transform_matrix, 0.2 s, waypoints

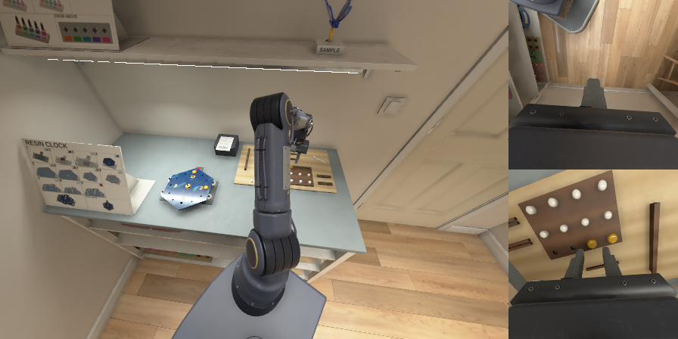R 220 -667 74, 0 0 -100, 95 32 0, 32. L 171 379 252, 1 0 -100, -48 88 0, 0. Base. Head -54 49. Camera 17 -65 686, 39 -53 -75, -81 -59 0
right matrix: -0.323 0.946 -0.002 0.220 0.946 0.323 0.002 -0.667 0.002 -0.001 -1.000 0.074; gripper: 0.032
left matrix: -0.877 -0.480 0.007 0.171 -0.480 0.877 -0.001 0.379 -0.006 -0.004 -1.000 0.252; gripper: 0.000
base: 0.000 0.000 0.000
head: -0.937 0.847

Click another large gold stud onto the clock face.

right matrix: -0.315 0.949 -0.002 0.219 0.949 0.315 0.002 -0.666 0.003 -0.001 -1.000 0.061
left matrix: -0.877 -0.480 0.007 0.171 -0.480 0.877 0.000 0.379 -0.006 -0.004 -1.000 0.252
head: -0.935 0.847
